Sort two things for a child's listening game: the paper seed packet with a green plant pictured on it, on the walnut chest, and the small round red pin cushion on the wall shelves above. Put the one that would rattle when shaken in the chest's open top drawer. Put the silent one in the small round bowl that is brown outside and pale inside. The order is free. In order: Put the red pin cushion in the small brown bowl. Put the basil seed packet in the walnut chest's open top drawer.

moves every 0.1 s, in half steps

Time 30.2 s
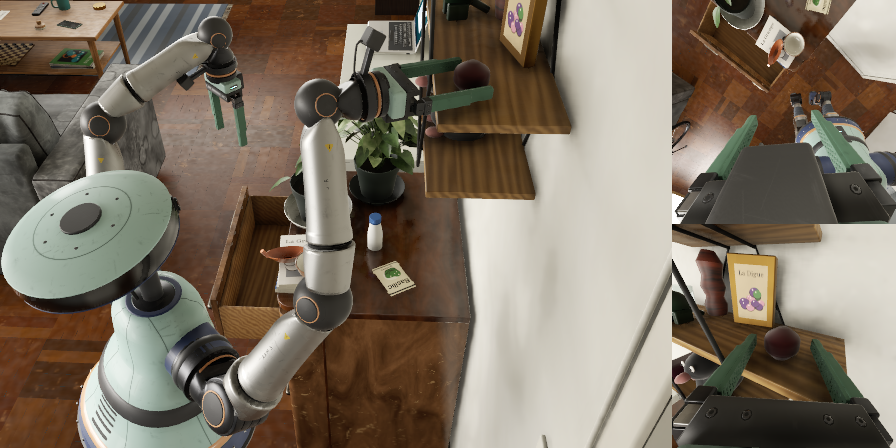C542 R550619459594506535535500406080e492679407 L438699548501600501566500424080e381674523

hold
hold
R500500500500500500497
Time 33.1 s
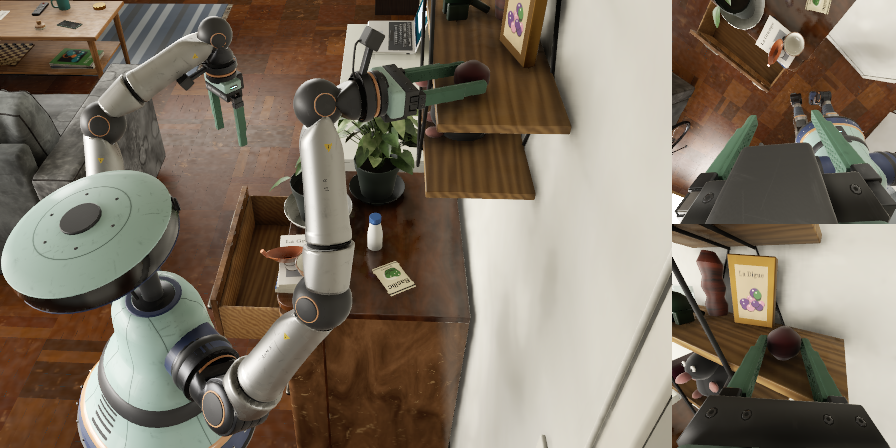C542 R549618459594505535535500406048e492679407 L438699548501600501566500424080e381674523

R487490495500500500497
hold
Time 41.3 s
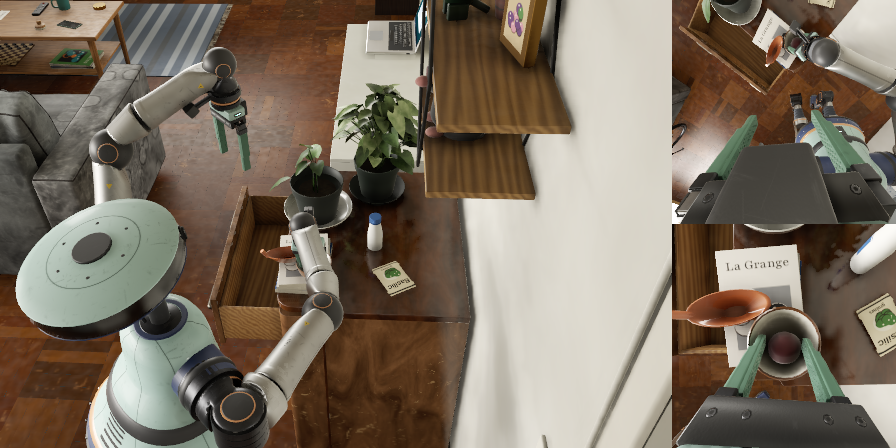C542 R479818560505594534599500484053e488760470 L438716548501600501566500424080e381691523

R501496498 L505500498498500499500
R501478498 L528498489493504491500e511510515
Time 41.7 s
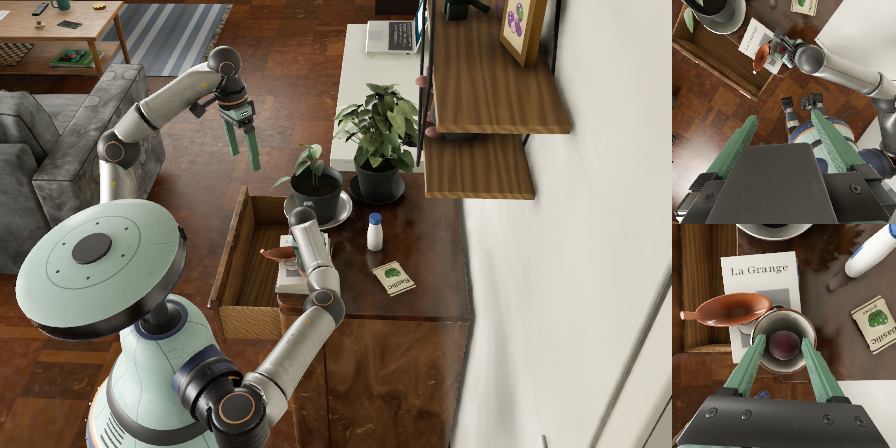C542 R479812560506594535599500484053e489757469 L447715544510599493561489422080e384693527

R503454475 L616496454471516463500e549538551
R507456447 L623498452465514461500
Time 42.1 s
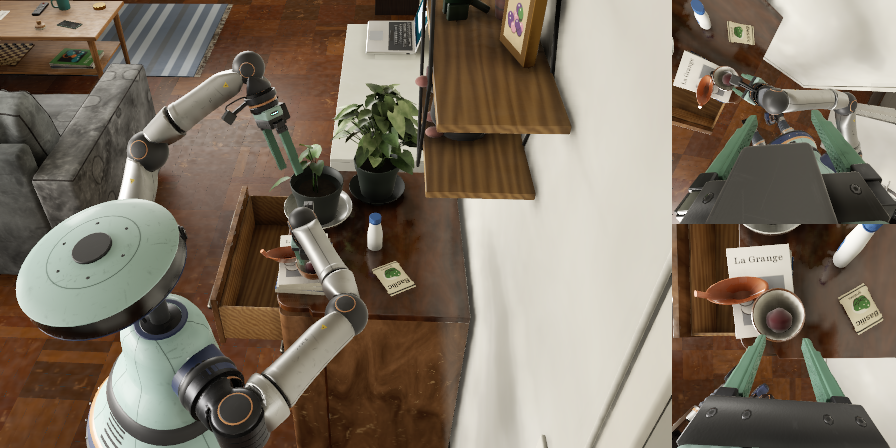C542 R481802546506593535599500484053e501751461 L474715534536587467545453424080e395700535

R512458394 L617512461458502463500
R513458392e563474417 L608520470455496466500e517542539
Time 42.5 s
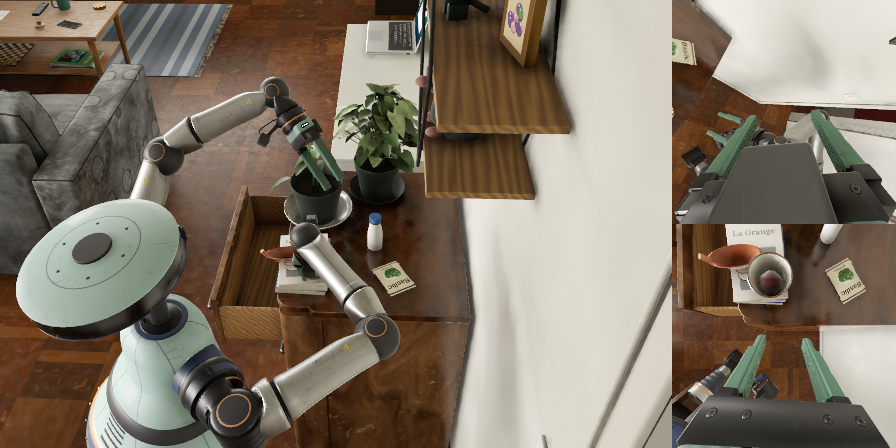C542 R484792522506593536599500484053e515746442 L497720528557562445533422446080e401710543

R512458389 L579542494457474477500
R512458394 L570550503457468484500
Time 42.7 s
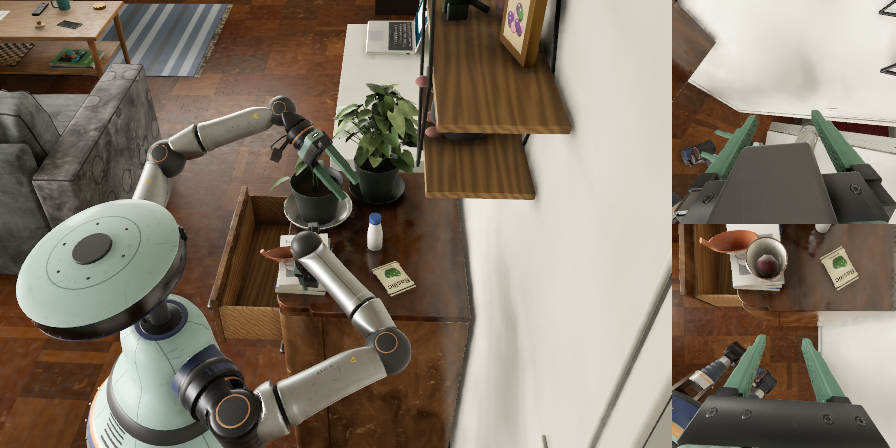C542 R485788510506593535599500484053e519744433 L506725528567548443531413463080e400715548

R512462400 L559556507457464488500
R508472422 L548560514460460491500
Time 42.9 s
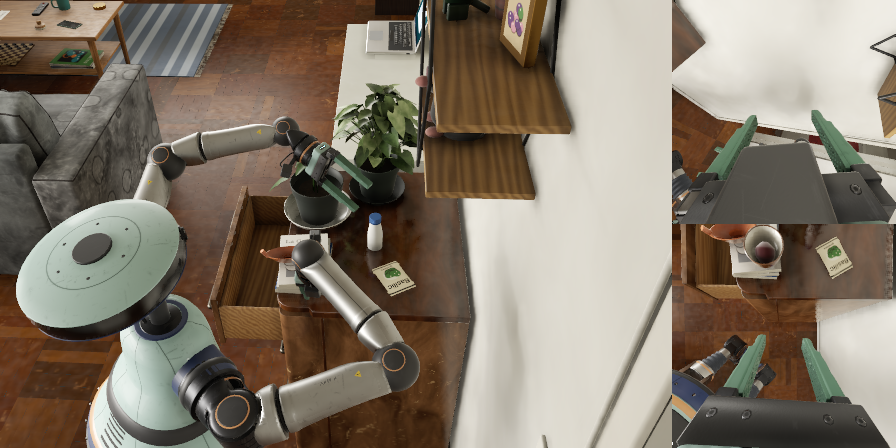C542 R486784499506593535599500484053e522743423 L512731529576536446531407481080e398720553

R506482449 L539564521465458497500e476526523
R503490475 L531568525465456502500e481516516
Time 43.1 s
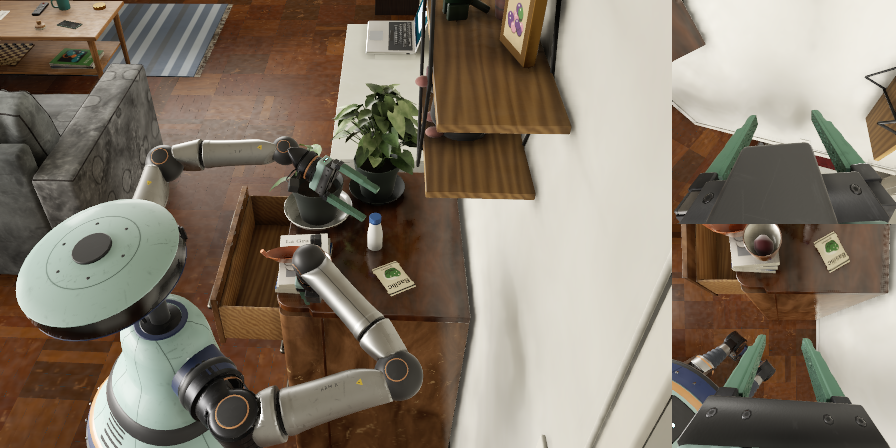C542 R487782495506593535599500484053e523742418 L516738531584529454532405499080e396724555

L524570526468456505500e488512510
L518572530469454508500
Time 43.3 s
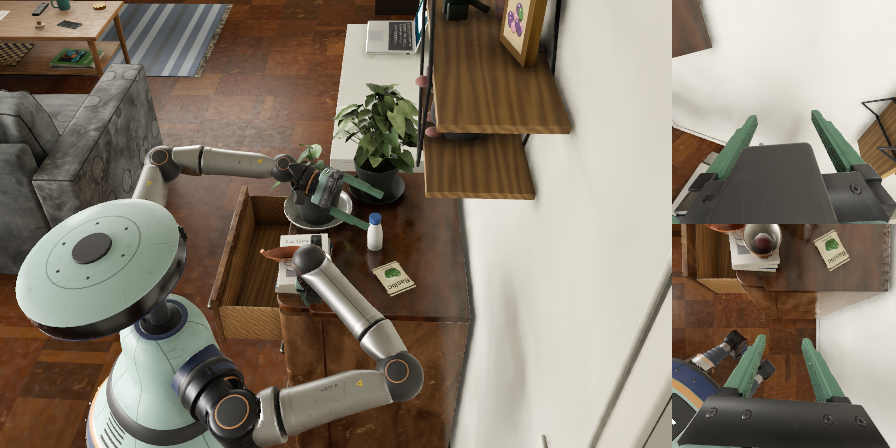C542 R487782494506594535599500484053e523742417 L519745534590526465533407517080e394725557

L515572534470454510500
L510570531470456512500
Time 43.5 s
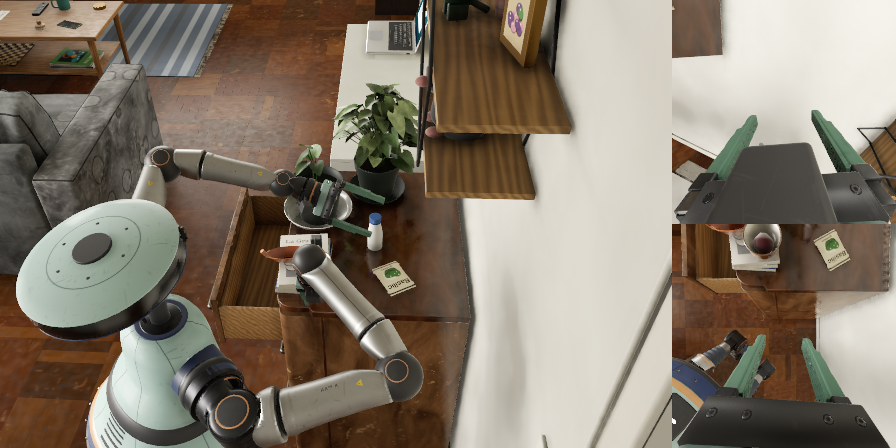C542 R487782494506594534599500484053e523742417 L520753537594526478532411533080e394725557

L507574533471456515500
R500500500 L504574536470454517500
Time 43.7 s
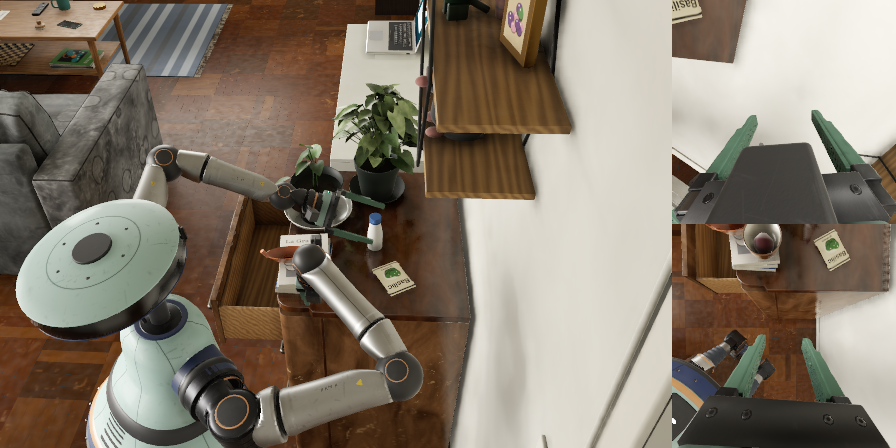C542 R487782494506594534599500484053e523742417 L521761541595529491530418549080e396723555

L500572534472456517500e530478477
L498572533471458519500e534482477
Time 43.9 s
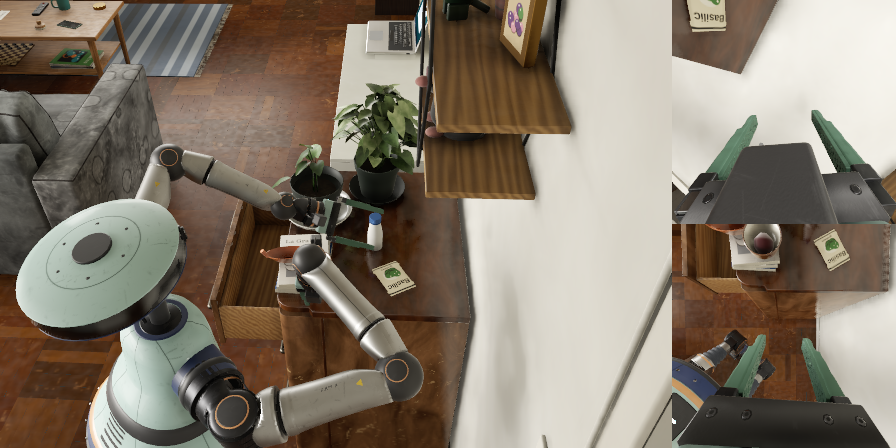C542 R487782494506594534599500484053e523742417 L521769545594535502526426562080e399721553

L496576533469458520500e539482470
L494572532469458520500e542484467
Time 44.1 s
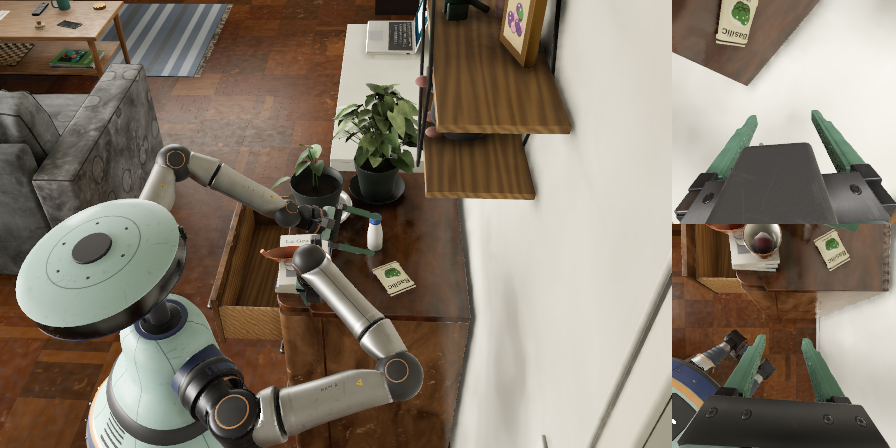C542 R487782494506594534599500484053e523742417 L520778548589543512520437575080e404719550

L495570530470460518500e540494474
L495568530468460518500e538508484
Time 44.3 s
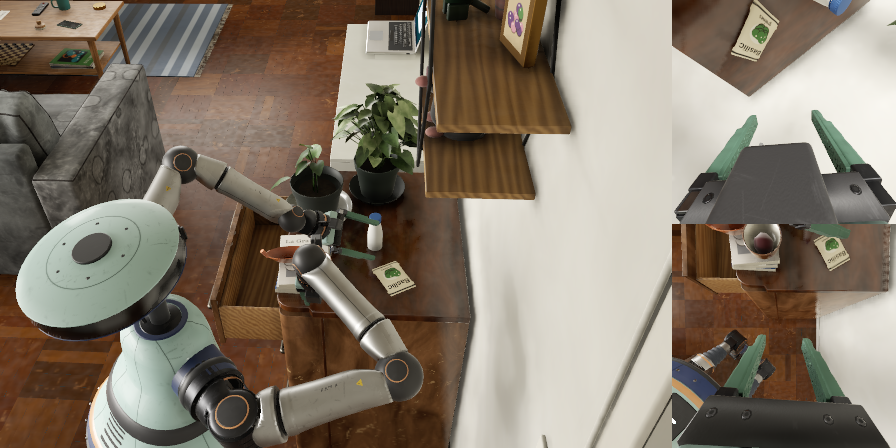C542 R487782494506594534599500484053e523742417 L520785552584551520512447584080e408719547

L494572528467460520500e534522494
L495568524466462517500e529534502
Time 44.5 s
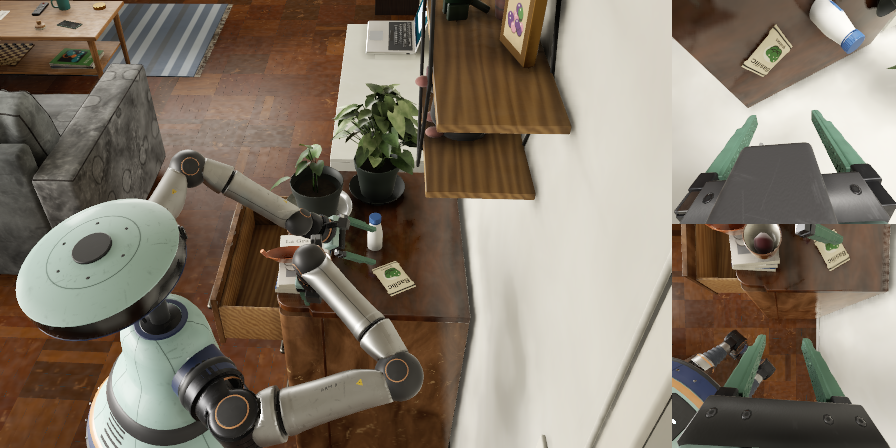C542 R487782494506594534599500484053e523742417 L519793555577559524502459591080e412721546

L499566521464462516500e525548512
L504562517463462514500e525564520
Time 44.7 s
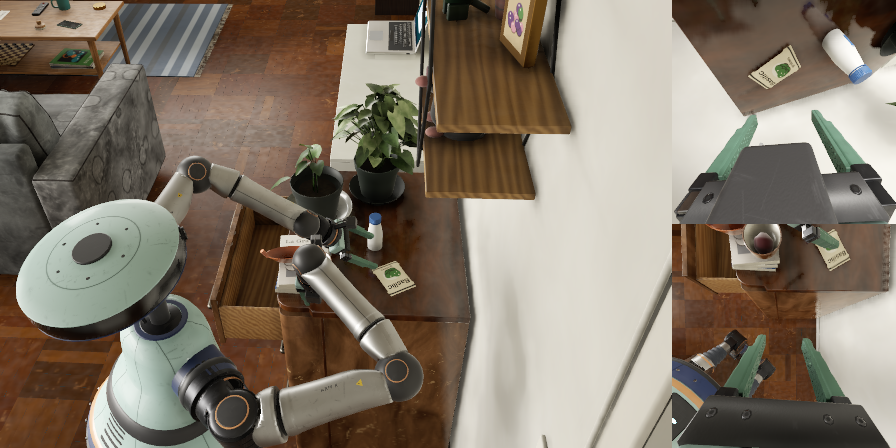C542 R487782494506594534599500484053e523742417 L519798557571565526493469595080e415726548

L508558514463460512500e522576521
L515552510465460508500e531574509
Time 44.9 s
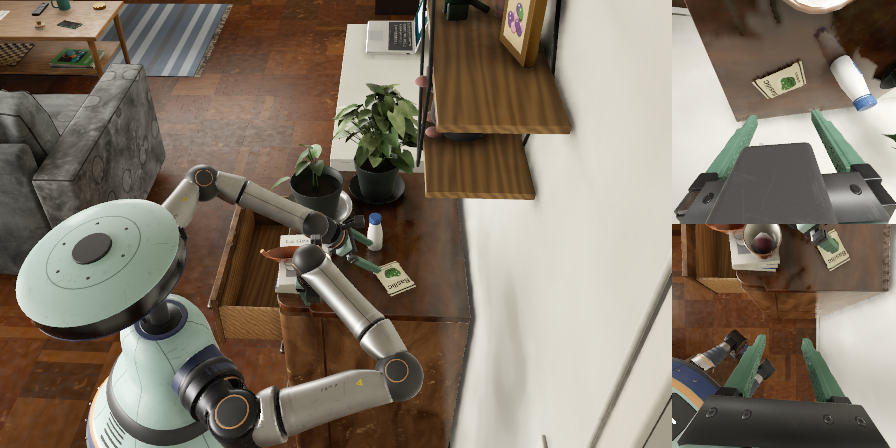C542 R487782494506594534599500484053e523742417 L521806559562573527476485596080e417734550

L523544507468462505500
L525530503478470502500
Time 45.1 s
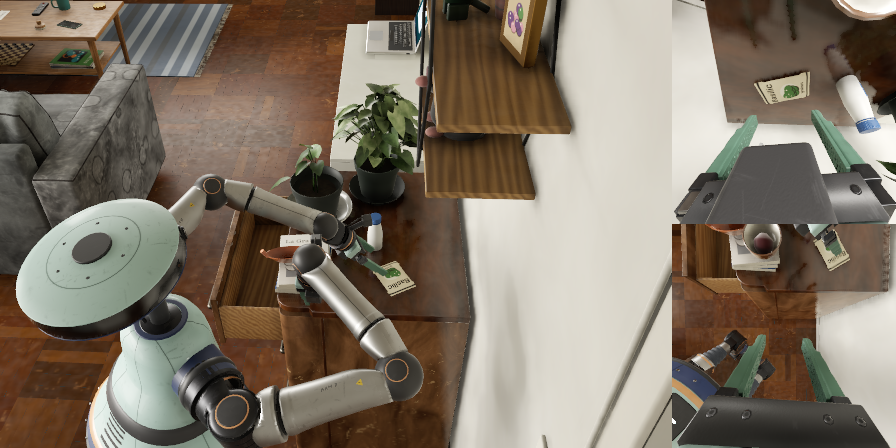C542 R487782494506594534599500484053e523742417 L523810560559577526466494594080e421741549

L517518500487478501500
L509508499492488499500
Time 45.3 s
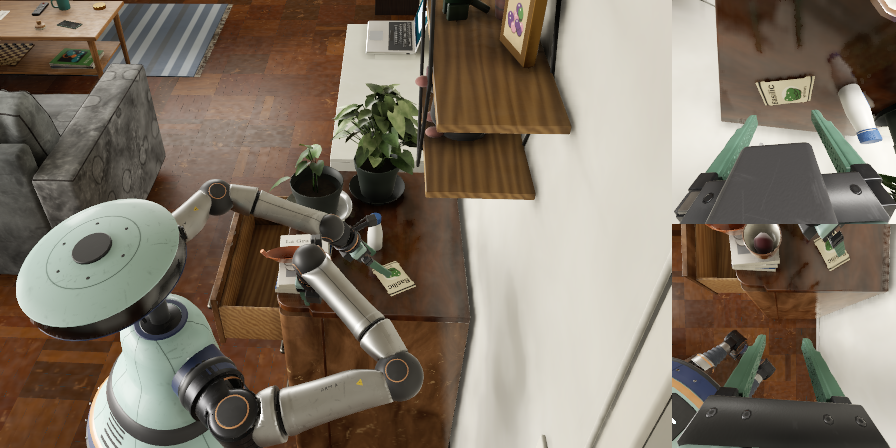C542 R487782494506594534599500484053e523742417 L525812560555579527457499590080e424743547

L504502501
L502500501500500500500
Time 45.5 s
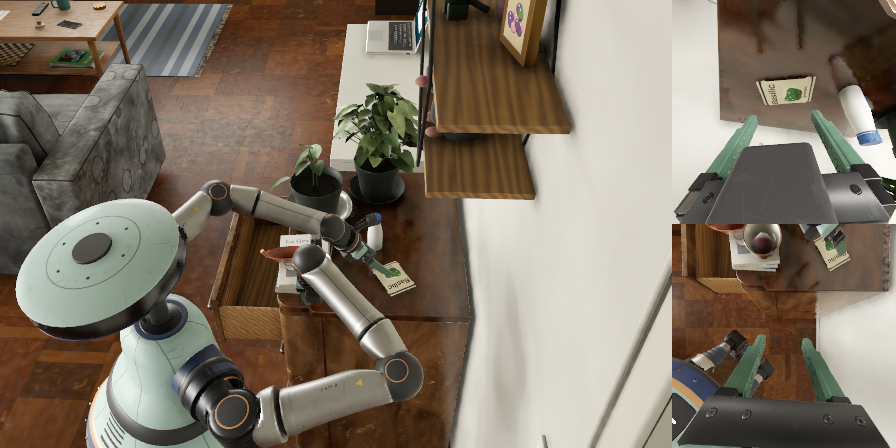C542 R487782494506594534599500484053e523742417 L525812560556579527457500590080e424744547

hold
hold
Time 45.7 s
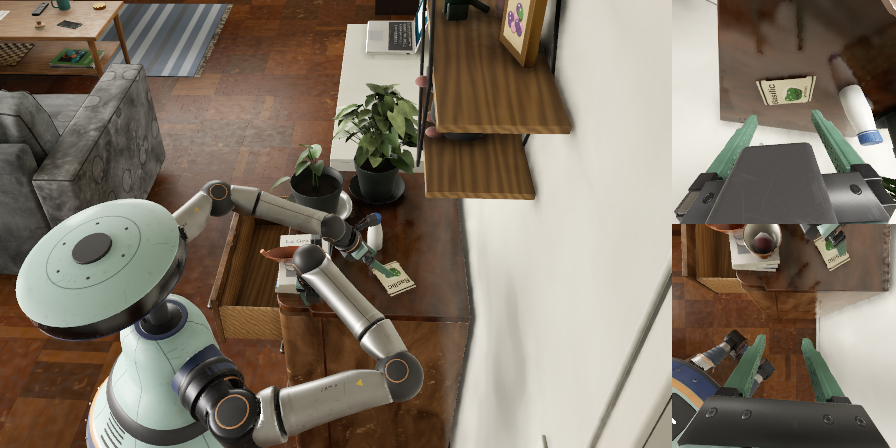C542 R487782494506594534599500484053e523742417 L525812560555579527457500590080e425744547

L510518508500500500478
L521536517
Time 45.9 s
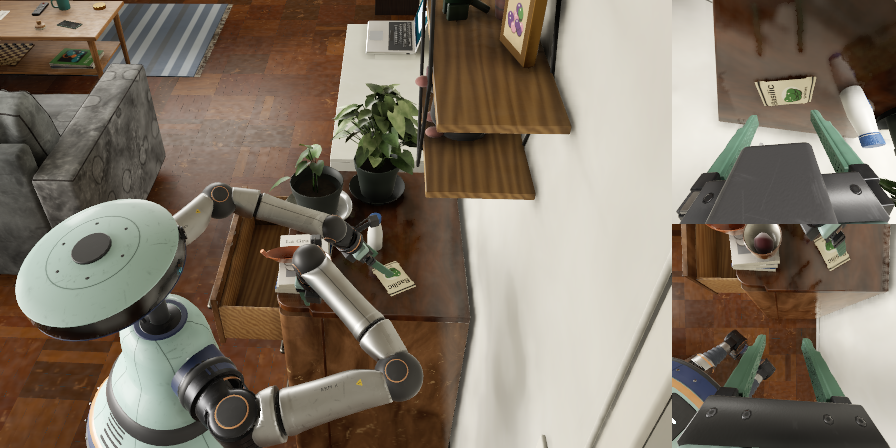C542 R487782494506594534599500484053e523742417 L527815561555579526457500590073e426745547

L531548520
L535550522
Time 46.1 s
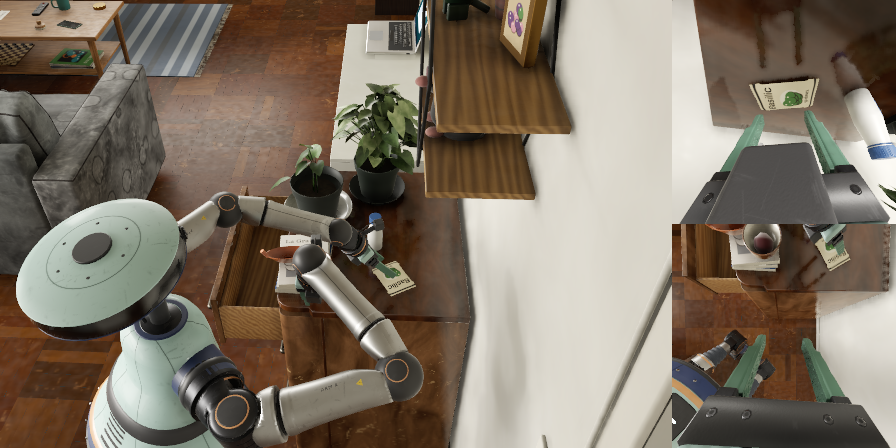C542 R487782494506594534599500484053e523742417 L530820564555579526457500590058e429751545

L526546516
L515536510
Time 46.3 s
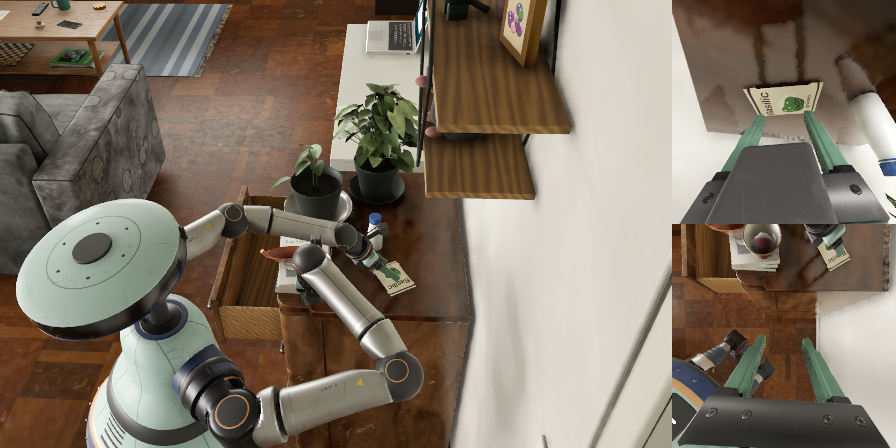C542 R487782494506594534599500484053e523742417 L533825565555579526457500590058e432757542

L510528508
L507528505
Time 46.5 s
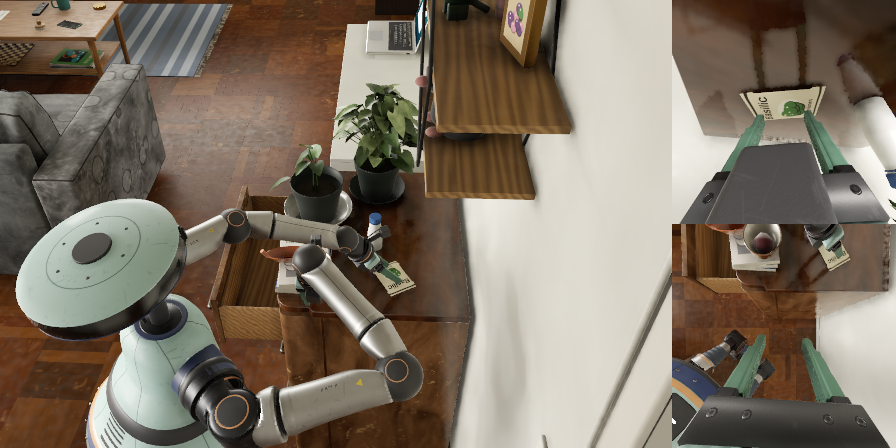C542 R487782494506594534599500484053e523742417 L534828566555579527457500590058e433760540

L506528502501500498500
L506524500
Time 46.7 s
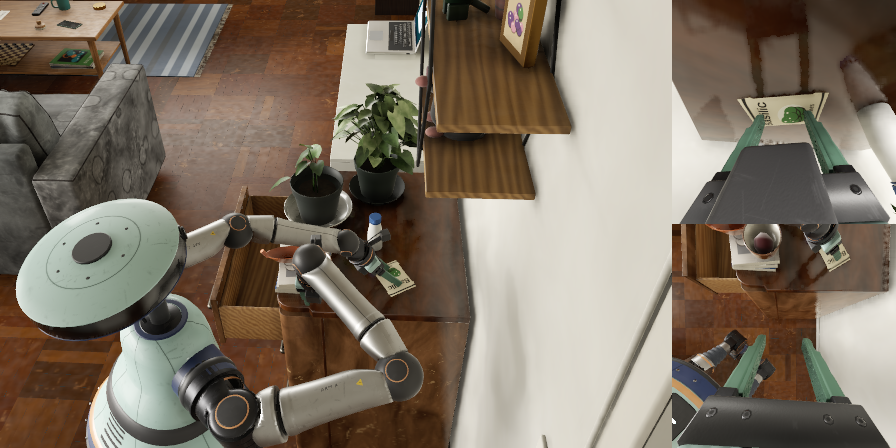C542 R487782494506594534599500484053e523742417 L534832566556579527457500590058e434763539

L504514501
hold
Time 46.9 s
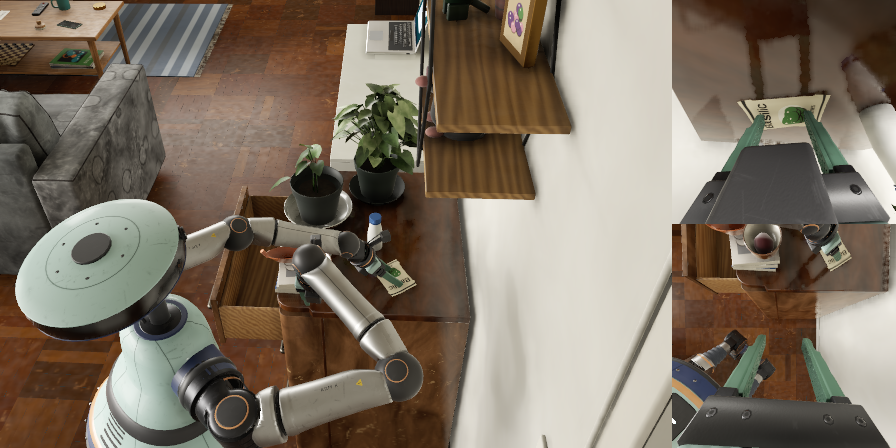C542 R487782494506594534599500484053e523742417 L535832566556578527457500590058e434764538

hold
L497508501499500502490
L497508501499500502490
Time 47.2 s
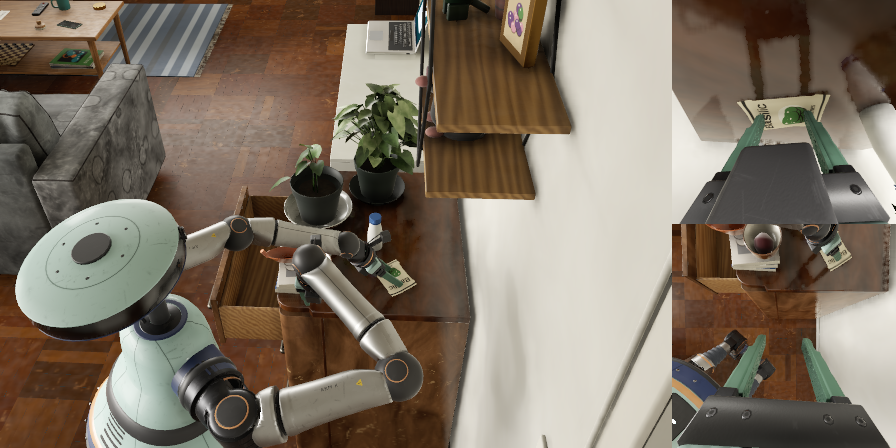C542 R487782494506594534599500484053e523742417 L535832566556578527457499590056e434764538

L498506499497500501490
L497506497497500501490
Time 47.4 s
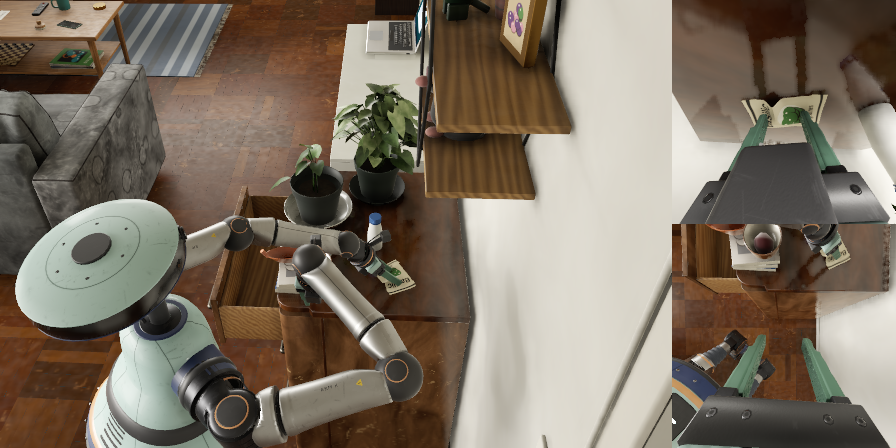C542 R487782494506594534599500484053e523742417 L535832566556578527457500590048e434764538

L498508499499500502490
L499508497500500500490
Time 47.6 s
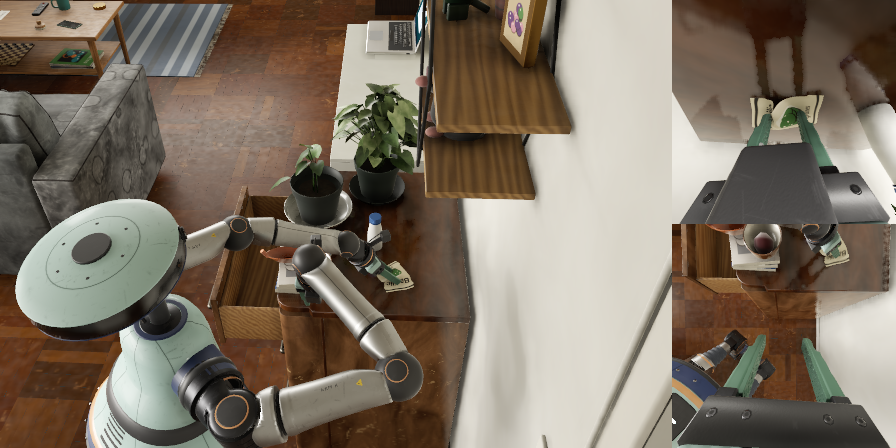C542 R487782494506594534599500484053e523742417 L535832567556578527457500590038e434764538

L499506497498500499490
L498506499497500501490
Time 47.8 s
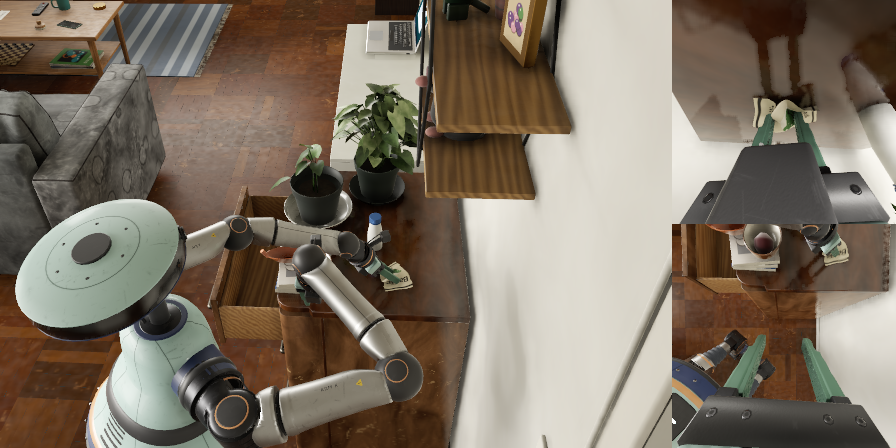C542 R487782494506594534599500484053e523742417 L535832566556578527457500590028e434764539

L498508499499500502490
L497508497499500502490
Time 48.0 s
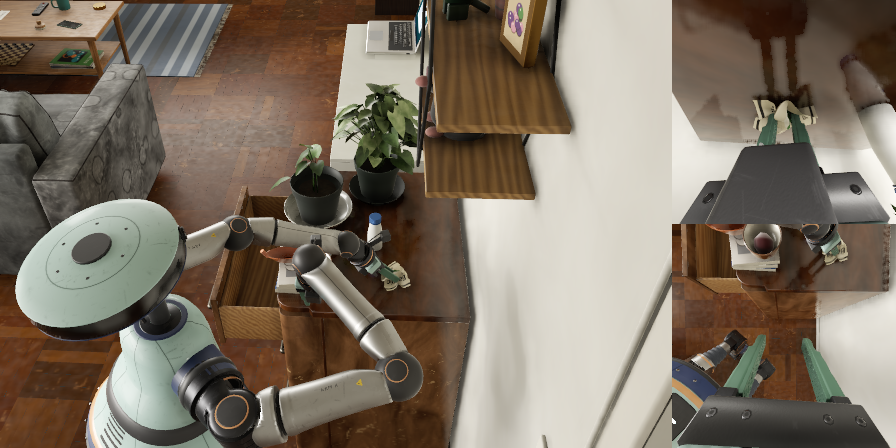C542 R487782494506594534599500484053e523742417 L535832567556578527457500590020e434764538

L497506497499500502490
L497506501499500502494
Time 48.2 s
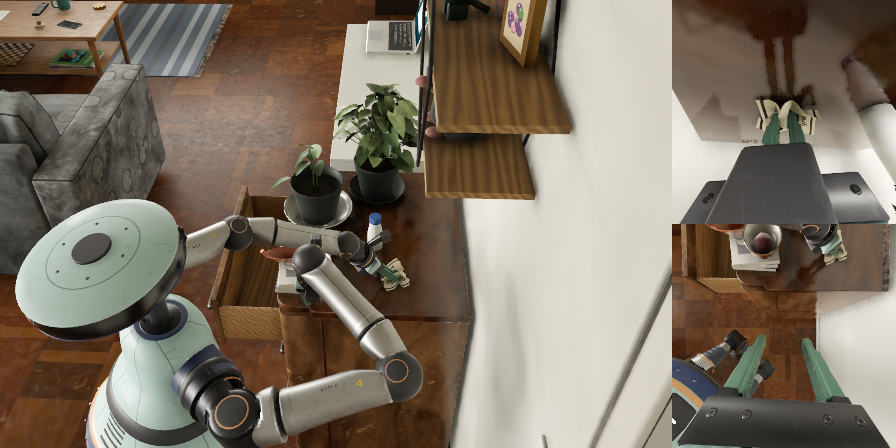C542 R487782494506594534599500484053e523742417 L535832566556578527457500590011e434764538

L497508501499500502494
hold
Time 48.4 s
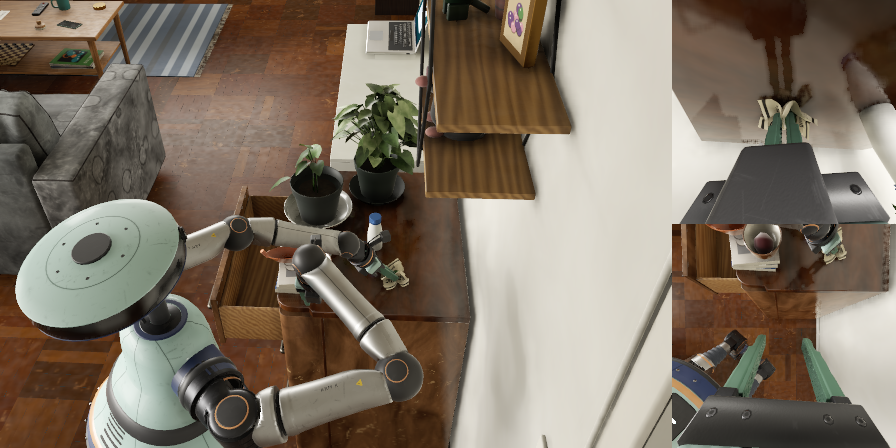C542 R487782494506594534599500484053e523742417 L535832566556578527457500590006e434764538

L497504501
L497490501
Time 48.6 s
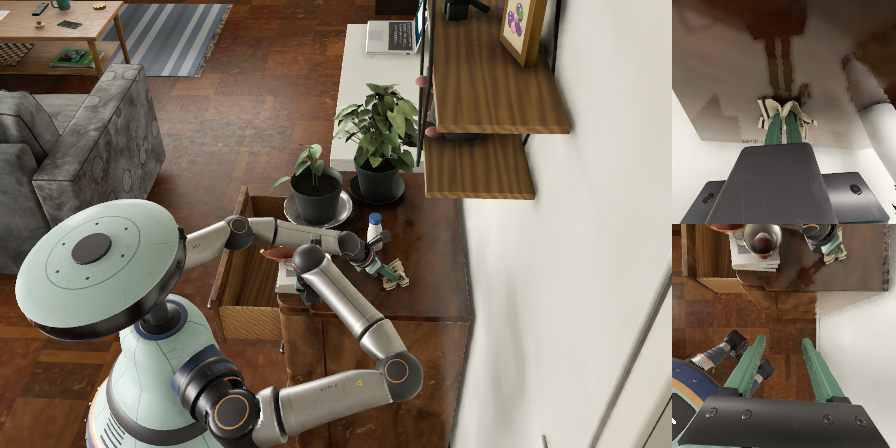C542 R487782494506594534599500484053e523742417 L535832566556578527457500590006e434764538

L497472501e495474507
L499450502500500500490e496462509
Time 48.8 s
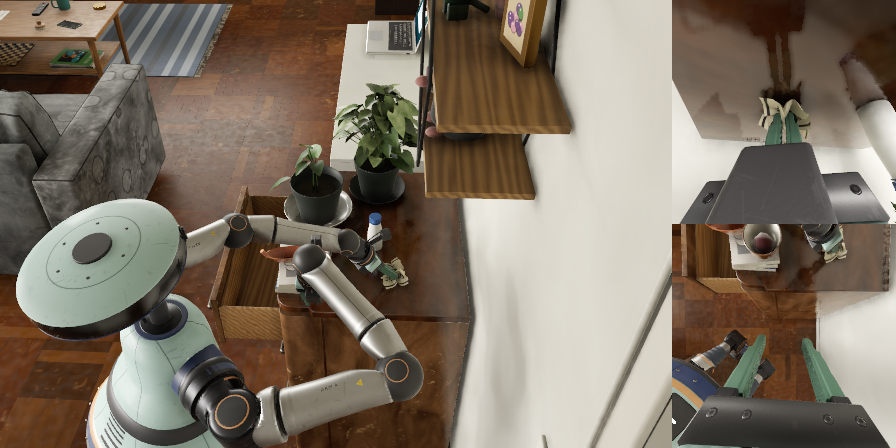C542 R487782494506594534599500484053e523742417 L534829566556579527457500590005e434762539

L502440501e494462511
L500448500e497470507
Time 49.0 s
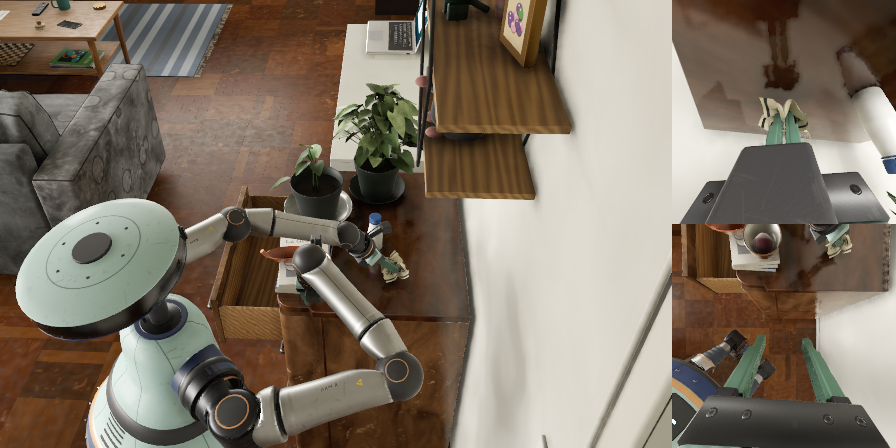C542 R487782494506594534599500484053e523742417 L535822566556578527457500590004e433758540

L500466500
L500484500
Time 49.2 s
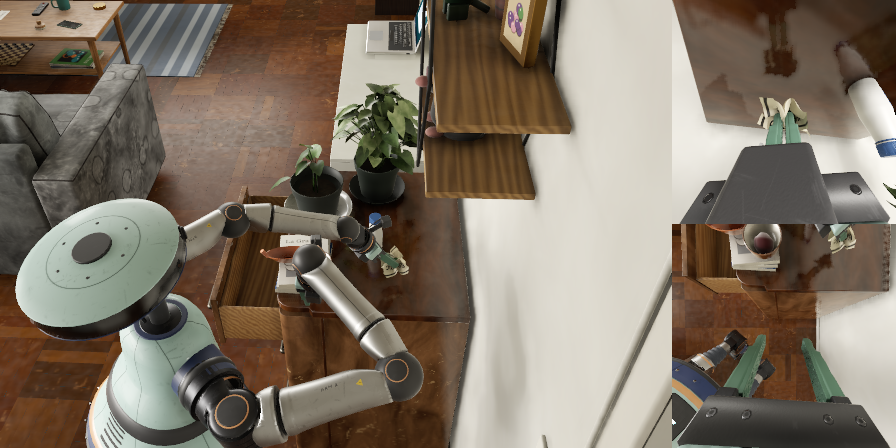C542 R487782494506594534599500484053e523742417 L535818566556579527457500590004e433755541

hold
hold
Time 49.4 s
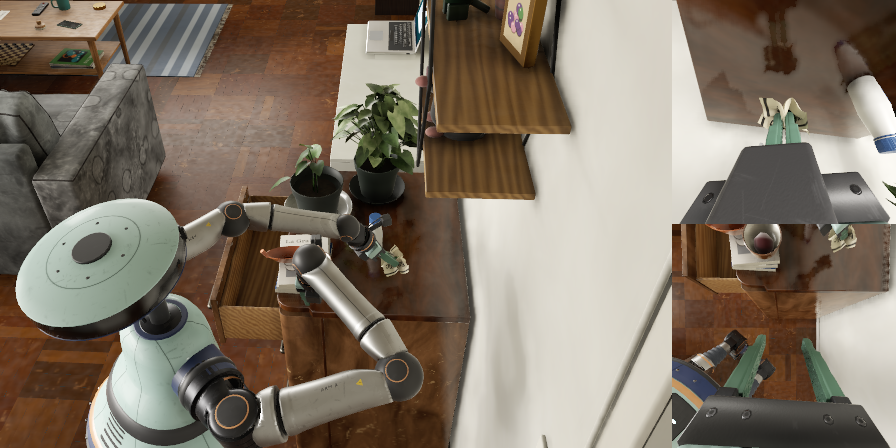C542 R487782494506594534599500484053e523742417 L535818566556579527457500590004e433755541

L493474506497494501500
L485446511494488504500
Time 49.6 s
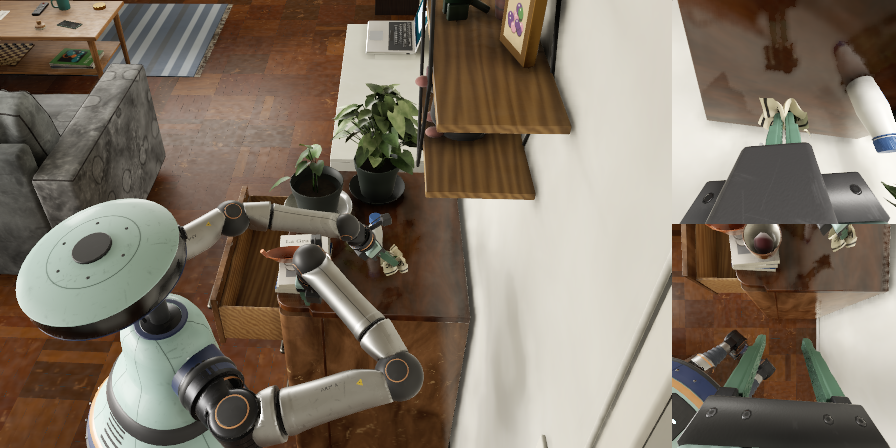C542 R487782494506594534599500484053e523742417 L534816567555579527455500589004e432754541

L472420517492484505500
L458410520487478506500e475440516
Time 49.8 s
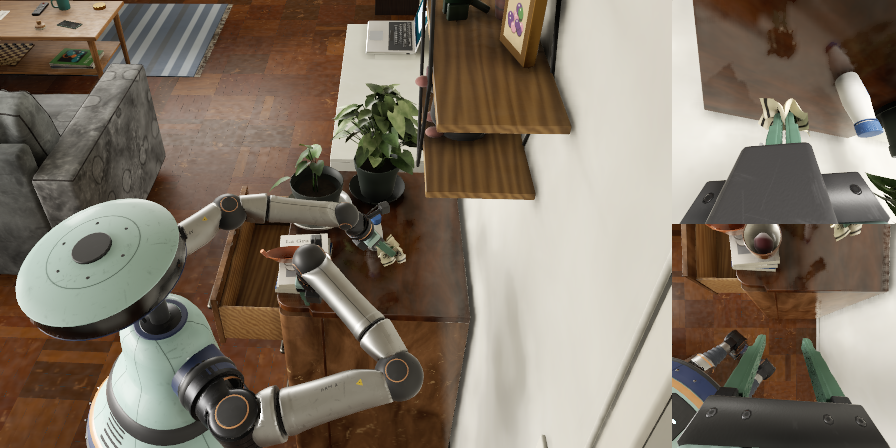C542 R487782494506594534599500484053e523742417 L531807568552581528450502587004e430749543

L434422528484470509500e462436522
L411444533483466511500
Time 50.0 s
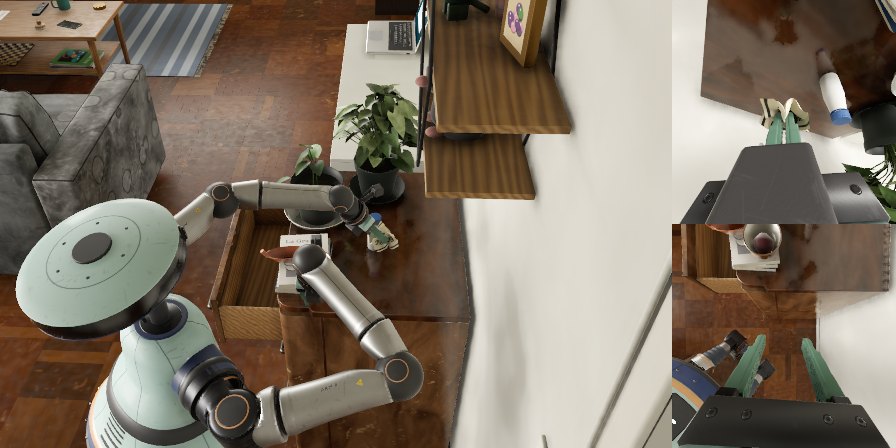C542 R487782494506594534599500484053e523742417 L527799571549583528443505582004e426741545

L394466537483464511500
L381478538481462512500
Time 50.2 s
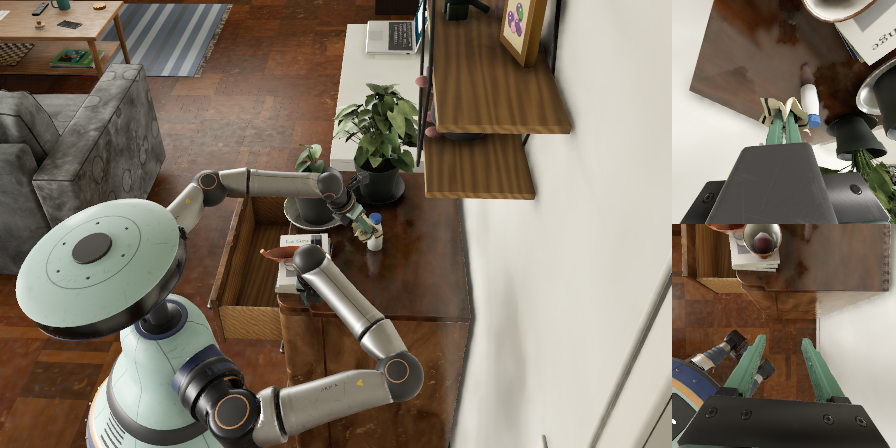C542 R487782494506594534599500484053e523742417 L516794574542586529433508574004e418736550

L376484539478462513500e425468536
L376484539480460514500e425474529
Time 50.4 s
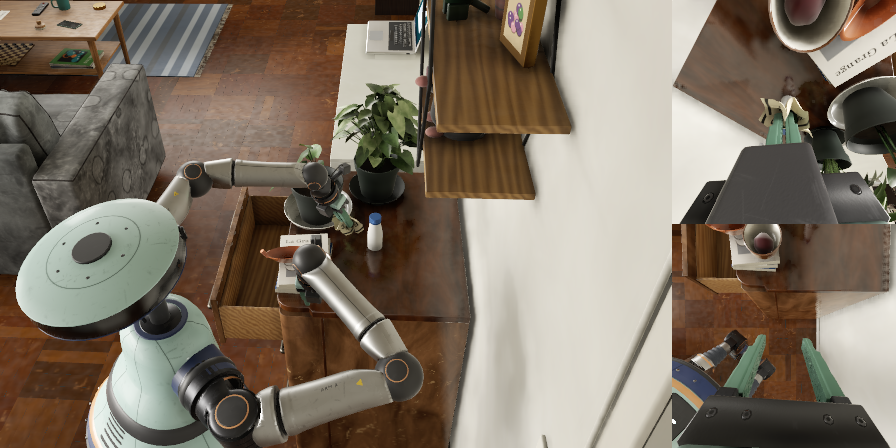C542 R487782494506594534599500484053e523742417 L499791579533591527420511559004e410733554

L376490541481460512500e425482527
L377494543481460512500e427488524
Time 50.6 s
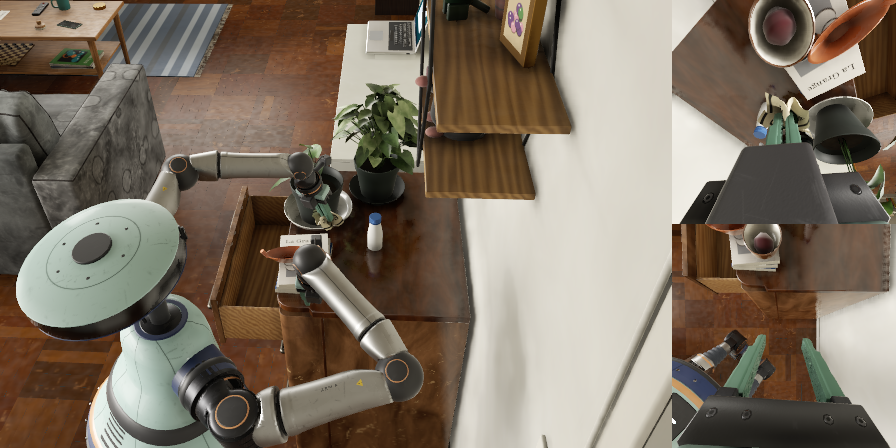C542 R487782494506594534599500484053e523742417 L486790584525594525412512546003e401730557

L381502545478460513500e435498520
L382508547478460513500e435506518
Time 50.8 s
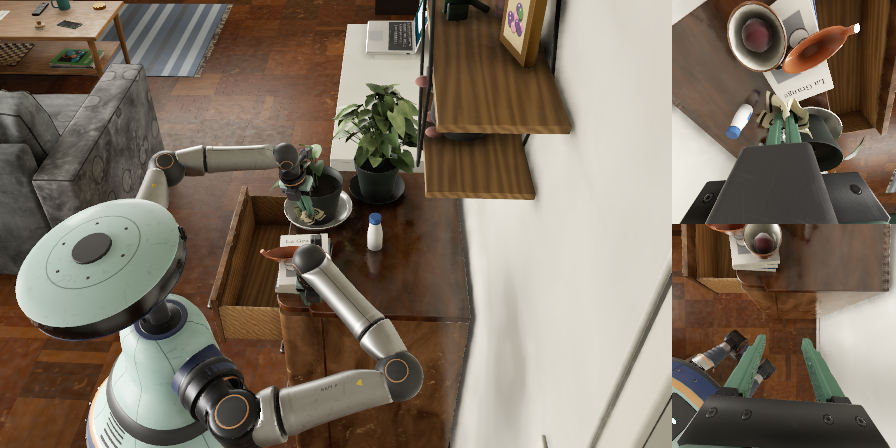C542 R487782494506594534599500484053e523742417 L473790588518596520406511531004e393730559

L382516552481460512500e438512517
L387522549482462513500e446516514
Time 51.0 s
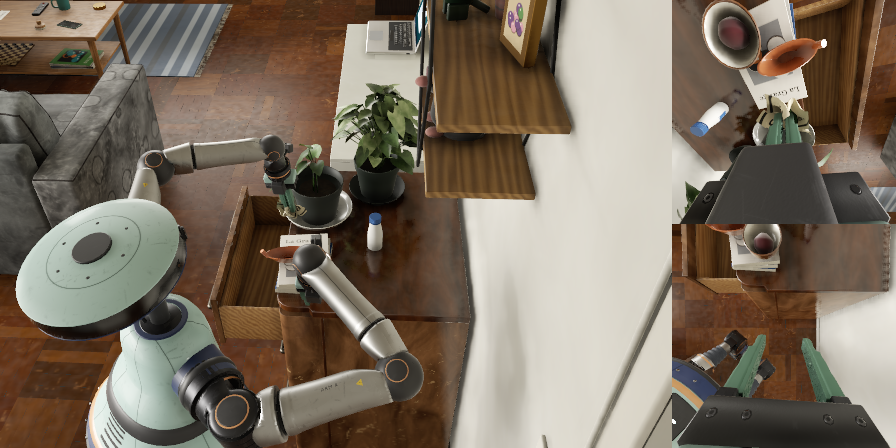C542 R487782494506594534599500484053e523742417 L459792594511598514402509516003e386731561

L392530549482462513500e453522512
L401540546481464510500e460528510
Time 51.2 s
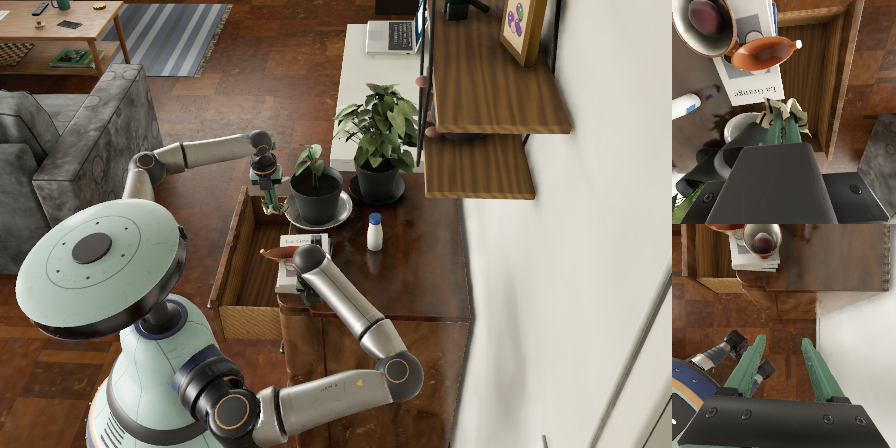C542 R487782494506594534599500484053e523742417 L447795599505599509400505500003e380734563

L426560536486472508500e472540513
L450578526492480505500
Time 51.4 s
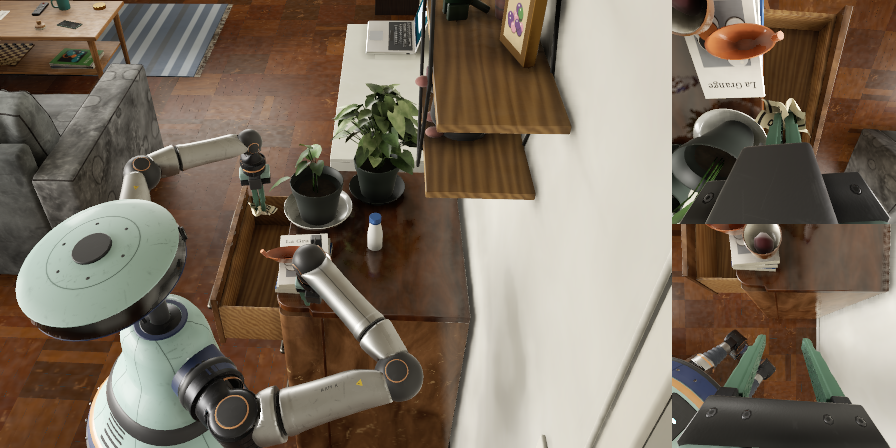C542 R487782494506594534599500484053e523742417 L439801603502600503401503489003e377738564

L471598515494488504500
L491604507497492503500
